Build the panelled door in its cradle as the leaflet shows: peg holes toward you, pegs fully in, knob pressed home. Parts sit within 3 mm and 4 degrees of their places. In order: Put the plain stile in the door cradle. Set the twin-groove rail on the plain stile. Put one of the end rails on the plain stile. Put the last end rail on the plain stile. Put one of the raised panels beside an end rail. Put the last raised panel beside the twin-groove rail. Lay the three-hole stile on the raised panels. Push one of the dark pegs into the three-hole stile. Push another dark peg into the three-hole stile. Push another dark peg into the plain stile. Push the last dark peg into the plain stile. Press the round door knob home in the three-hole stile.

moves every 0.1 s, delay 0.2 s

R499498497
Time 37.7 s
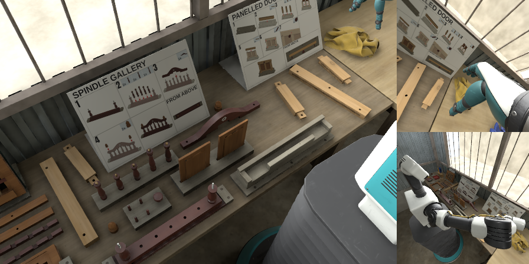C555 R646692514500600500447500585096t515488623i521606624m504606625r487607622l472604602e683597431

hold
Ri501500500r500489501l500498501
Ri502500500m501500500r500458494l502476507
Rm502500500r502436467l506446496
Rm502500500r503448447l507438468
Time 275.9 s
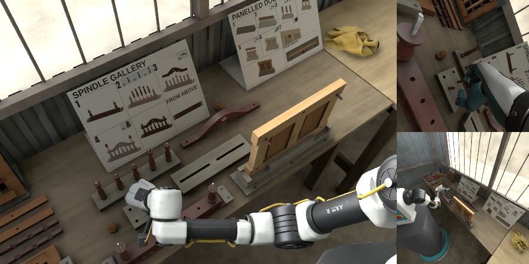C555 R462741360511597523410500543012t518528606i518567608m506543575r490540566l478539559e557704329

hold
R502507499
R503516499501500501500
R503521499
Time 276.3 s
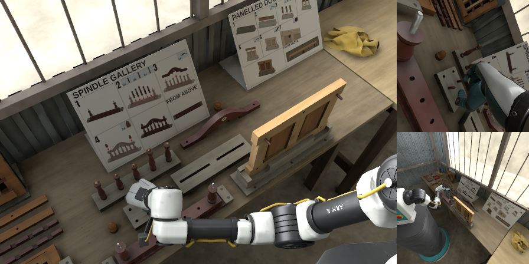C555 R462742360511597523410500543012t518528606i518567608m506543575r490540566l478539559e558704329

R502518499
R502513500
R502507500
R501502499
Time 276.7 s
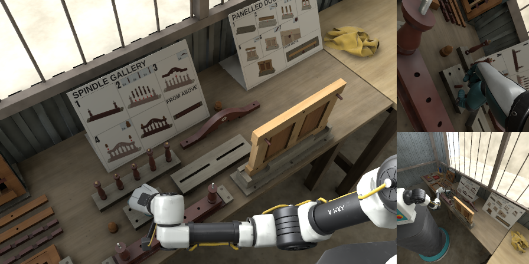C555 R463750360511597524410500543012t518528606i518567608m506543575r490540566l478539559e559705329

hold
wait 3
R500499499
R499499499
hold
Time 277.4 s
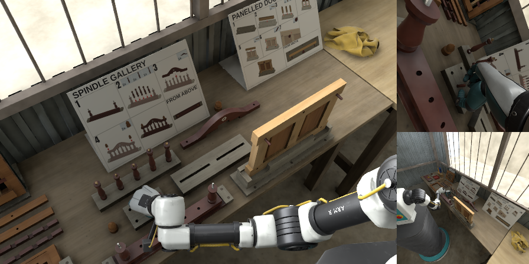C555 R463751360511597524410499543012t518528606i518567608m506543575r490540566l478539559e559705328

hold
hold
Rt500505500i500495500
hold
Ri501495500
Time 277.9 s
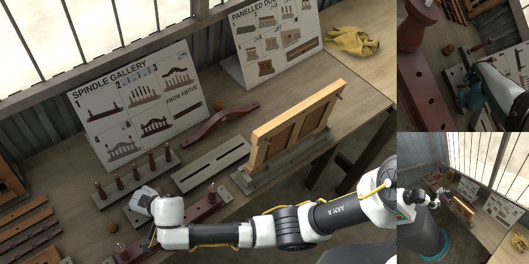C555 R462751360511597524410499543011t517529606i517566608m506543575r490540566l478539559e559704328

Ri501495500
Ri501495500
Rt500497500i500495500
Rt500496500i500495500
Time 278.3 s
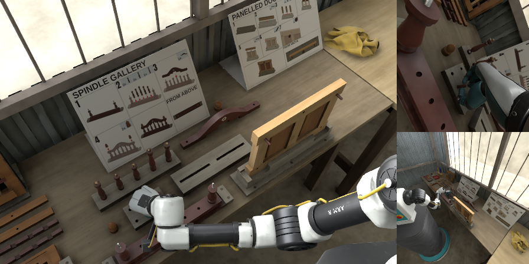C555 R462751360511597524410499543003t518533606i519559608m506543575r490540566l478539559e559704328

Ri500495500
Ri501495500
Rt500502500i500499499m500500499
Rt500505499i500498498m500500497r500501498l501500498
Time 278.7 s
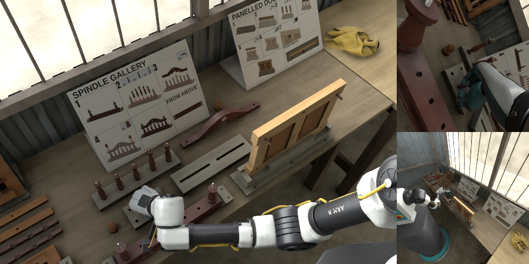C555 R462751360511597524410499543004t517529606i519553608m507543575r490540566l478539559e559705328

Rt500505500i500498500m499500500r500500501l501500500
Ri500500501m500500501r500500501
Rt500501499i500498499m500500501r500500501
Ri501497497m500500497r500500497l500500498
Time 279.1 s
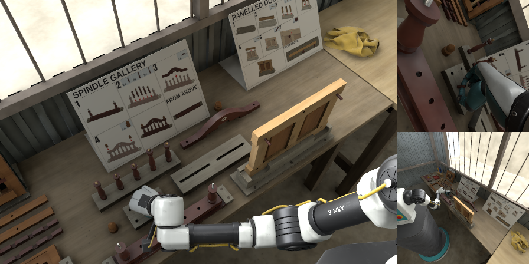C555 R462751360511597524410499543000t517533607i519553608m506543574r490540566l479539559e559704328

Rt500502499i501495497
Rt500503499m500500497
Rm500500497r500500497l500500498
Rm500500497l500500498
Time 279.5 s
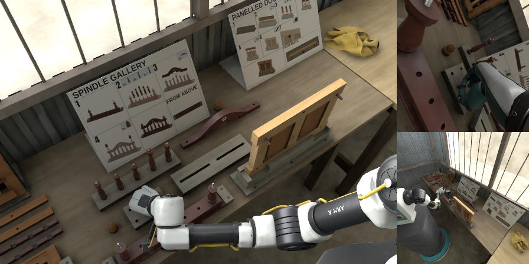C555 R462751360511597524410499543000t517534606i519552607m506543571r491540563l479539557e559704328

Rm500500497r500500497l500501498
hold
R501498499
R501495499i501496498m500501499r499501499l500501499
R501491499
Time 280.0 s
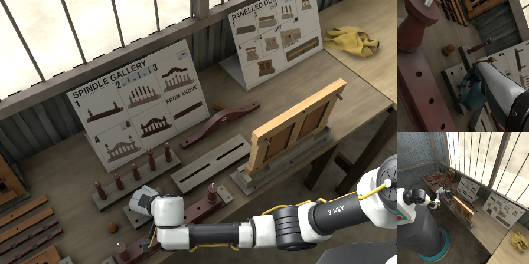C555 R462751360511597524410499543000t517534606i519553608m506543567r491540560l479540555e559704328

R501487499
R501484499
R502479500501501500500
R504474502504502502500
